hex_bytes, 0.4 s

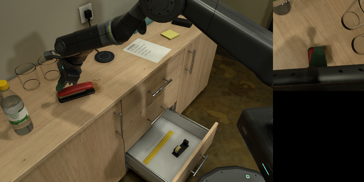R -303 604 687, -52 85 -4, -40 -19 90, 0. Camera 1394, 0 67 74, 100 1 0

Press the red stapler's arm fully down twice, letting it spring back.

7C67E08867FB8057FEFFB
